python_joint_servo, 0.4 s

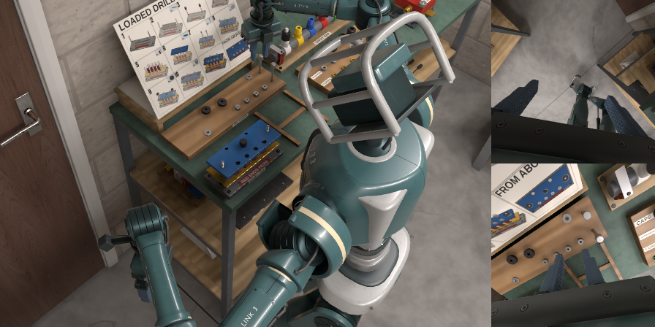R joints 99 56 -102 79 -83 87 -129, 522 -375 157, -1 1 -100, -47 -88 0, 30. L joints 132 94 -121 129 -86 100 -121, 302 382 186, 0 0 -100, 39 -92 0, 110. Torso joints 437. Base. Camera -129 747 1286, 31 -52 -79, -83 -56 4
right.servo_j([1.733, 0.969, -1.777, 1.377, -1.457, 1.524, -2.256])
right.gripper.move(0.030)
left.servo_j([2.305, 1.649, -2.118, 2.255, -1.495, 1.747, -2.111])
left.gripper.move(0.110)
torso.move(0.437)
base.move(0.000, 0.000, 0.000)

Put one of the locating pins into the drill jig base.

right.servo_j([1.674, 0.920, -1.785, 1.108, -1.449, 1.489, -2.410])
left.servo_j([2.304, 1.650, -2.119, 2.256, -1.497, 1.746, -2.112])
